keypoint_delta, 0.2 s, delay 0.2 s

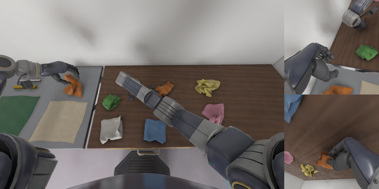R 94 617 408, 99 12 12, -12 99 -2, 0, tips 15 40 124, 22 55 127, 5 55 126, -13 47 122, -28 49 109. L -362 470 392, 19 97 15, -75 24 -61, 36, tips 15 -21 124, 21 -72 125, 4 -72 125, -12 -72 122, -28 -74 109. Base. Head 0 57. Camera 1471, 0 84 54, 100 0 0

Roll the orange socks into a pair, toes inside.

R491501499499511501500502501t505537478i497474488m500488493r500500500l500500500 L500500500503499503497501497t500500500i501501499m500501499r500500500l500500500
